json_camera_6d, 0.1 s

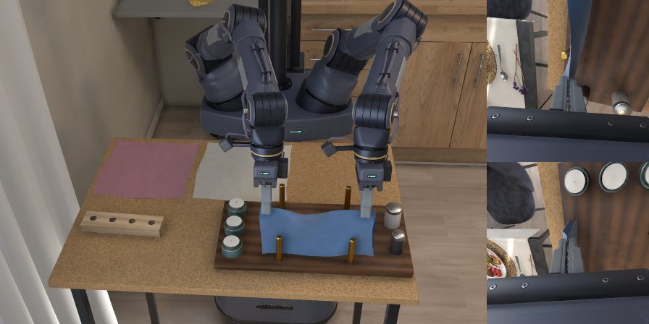R 50 99 1292, 1 92 39, 10 -39 92, 2. L 261 105 1271, 1 92 39, 10 -39 92, 2. Base. Camera 1026, -3 -79 -61
{"right": {"position": [0.050, 0.099, 1.292], "rotation": [-0.995, -0.032, 0.094, 0.099, -0.388, 0.916], "gripper": 0.002}, "left": {"position": [0.261, 0.105, 1.271], "rotation": [-0.995, -0.032, 0.096, 0.101, -0.385, 0.917], "gripper": 0.002}, "base": [0.000, 0.000, 0.000]}

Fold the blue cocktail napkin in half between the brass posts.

{"right": {"position": [0.050, 0.099, 1.292], "rotation": [-0.995, -0.032, 0.093, 0.098, -0.388, 0.917], "gripper": 0.001}, "left": {"position": [0.261, 0.105, 1.270], "rotation": [-0.995, -0.033, 0.096, 0.101, -0.385, 0.917], "gripper": 0.000}, "base": [0.000, 0.000, 0.000]}
